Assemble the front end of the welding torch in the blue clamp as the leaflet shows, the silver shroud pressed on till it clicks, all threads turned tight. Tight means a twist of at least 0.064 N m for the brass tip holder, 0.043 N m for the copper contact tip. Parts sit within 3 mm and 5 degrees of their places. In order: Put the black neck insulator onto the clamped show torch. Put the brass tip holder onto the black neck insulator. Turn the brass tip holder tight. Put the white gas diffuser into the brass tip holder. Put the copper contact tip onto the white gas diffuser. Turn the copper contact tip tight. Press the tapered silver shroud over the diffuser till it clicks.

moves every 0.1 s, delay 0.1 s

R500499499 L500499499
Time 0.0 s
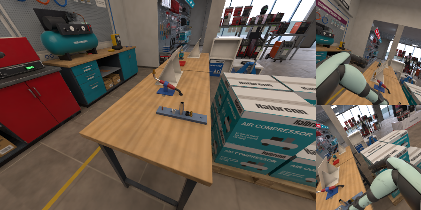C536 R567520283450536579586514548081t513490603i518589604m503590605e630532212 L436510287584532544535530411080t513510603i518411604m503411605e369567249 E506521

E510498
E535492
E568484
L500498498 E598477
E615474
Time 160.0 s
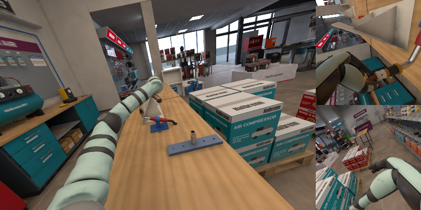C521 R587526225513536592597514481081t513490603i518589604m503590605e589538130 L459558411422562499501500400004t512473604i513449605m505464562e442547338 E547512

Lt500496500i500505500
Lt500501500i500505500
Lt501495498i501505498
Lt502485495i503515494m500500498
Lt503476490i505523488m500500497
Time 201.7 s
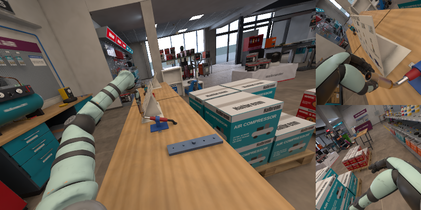C522 R587525225513536592597514481081t513490603i518589604m503590605e589538130 L458556410498600501508501400015t511475604i521446605m505446605e421540329 E547512

L500500498t505467484
L500502498
L500504499t507468484i496519492m499518491
L500505499
L499507499
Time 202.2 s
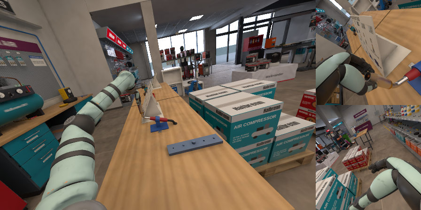C521 R587526225513536592597514481081t513490603i518589604m503590605e589538131 L459557411498600502508502400015t510474604i518446605m503446605e421541330 E547512

L499507500
L499508500
hold
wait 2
L499504499t506474489i500517495m502515494
L499500499t505480492i500514496m502512495
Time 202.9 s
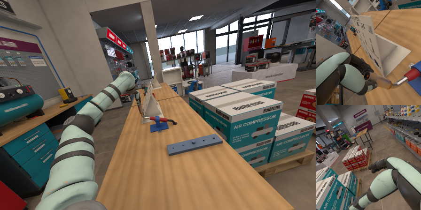C521 R587526225513536592597514481081t513490603i518589604m503590605e589538131 L459557411498600502507502400015t510474603i518445605m503446605e421541330 E547512

L499498499t504484495i500512497m501510496
L500496499t502488497i498510498m500508497e502497500
L500495499t501491498i498508498m500506498
L500494498t501493498i498506498m500504498
Lt501495499i499504499m500502499
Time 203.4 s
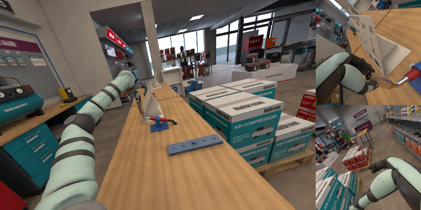C521 R587526225513536592597514481081t513490603i518589604m503590605e589538130 L459557410498600501508501400017t512476604i520446606m505446605e422540329 E547512

L500495497t502496499
Lt502495499
Lt501494498
L500497498t501493498i499505498
L500496498i499506498m500503499
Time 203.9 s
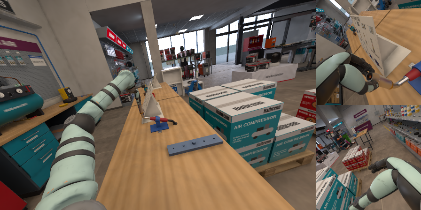C521 R587526225513536592597514481081t513490603i518589604m503590605e589538130 L459556410498600501508501400017t512475604i520445606m505446605e422540329 E547512

L500495498t501492498m500504499
Lt501489497i499507498m500505498
hold
Lt501489497i499507498
Lt501490497
Lt501492498i499505499m500503499
Lt500497500i500502500m500501500
Lt500501500i500499500m500499500
Lt500501500i500499500m500499500
Lt500502500i500498500m500498500
Lt500503500i500498500m500497500
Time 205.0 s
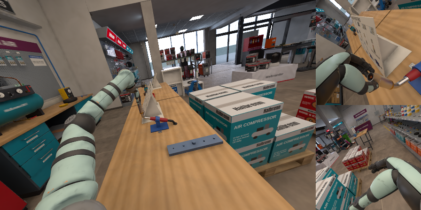C521 R587526225513536592597514481081t513490603i518589604m503590605e589538130 L459555410498600501508501400019t512476604i520444606m505445606e422540329 E547512

Lt500506500i500494500m500493500
Lt501511500i500489499m500489499
Lt501516500i500485499m500485499
Lm500488500
hold
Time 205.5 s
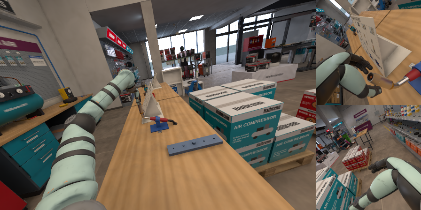C521 R587526225513536592597514481081t513490603i518589604m503590605e589538130 L459555410498600501507501400052t513493604i520428605m505428605e422540329 E547512

Lm501497500
hold
Lt500501500
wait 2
L499496498
L499488498
L500478498501500500500
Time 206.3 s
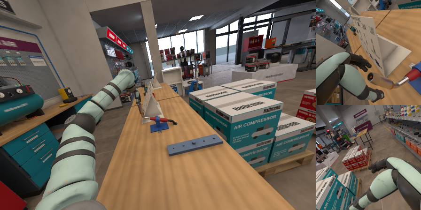C521 R587526225513536592597514481081t513490603i518589604m503590605e589538130 L459553410498600501507501400055t513495604i520427605m506426605e423540330 E547512

L500470497505500499500
L500467496510500499500
L499471494514500499500
L498477493516500499500
L498480491517500498500
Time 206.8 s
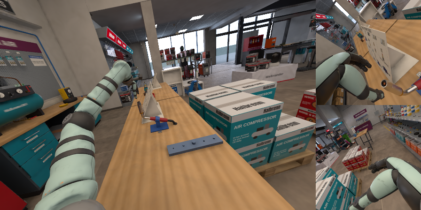C521 R587526225513536592597514481081t513490603i518589604m503590605e589538130 L458539409500598520508520402055t513495604i520427605m506426605e419536327 E547512

L500479489516500498500
L500473484510500499500
L499470479
L499476480
L499484483
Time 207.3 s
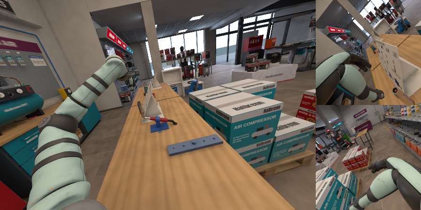C521 R587526225513536592597514481081t513490603i518589604m503590605e589538130 L458527402501593536508535407055t513495604i520427605m506426605e413533321 E547512

L499491490
hold
hold
hold
hold
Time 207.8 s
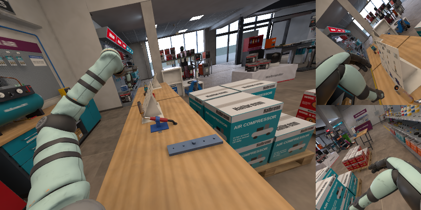C521 R587526225513536592597514481081t513490603i518589604m503590605e589538130 L458524399501594535508535407055t513495604i520427605m506426605e412533321 E547512

hold
hold
hold
hold
hold
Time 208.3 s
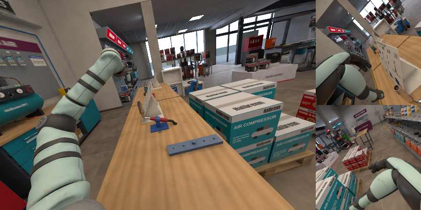C521 R587526225513536592597514481081t513490603i518589604m503590605e589538130 L458524399501594535508535407055t513495604i520427605m506426605e412533321 E547512

hold
hold
hold
hold
hold
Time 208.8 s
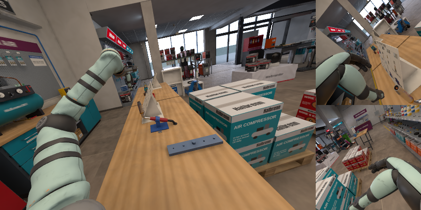C521 R587526225513536592597514481081t513490603i518589604m503590605e589538130 L458524399501594535508535407055t513495604i520427605m506426605e412533321 E547512

done
